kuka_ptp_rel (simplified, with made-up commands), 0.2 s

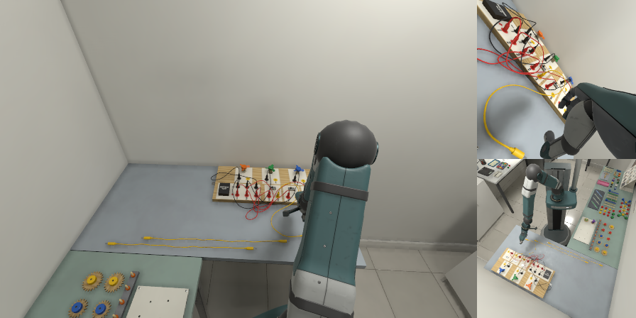R joints 39 37 123 -20 -19, 458 -319 115, -7 -20 -98, 91 -40 2, 34, tips 15 13 110, 15 80 111, 6 44 74. Torso joints 710. Base. Camera 19 141 873, 72 -29 -63, -37 -93 0

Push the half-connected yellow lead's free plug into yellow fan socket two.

PTP_REL {A1 3.34, A2 2.22, A3 3.57, A4 -5.80, A5 -1.63}
GRIP(33.5)
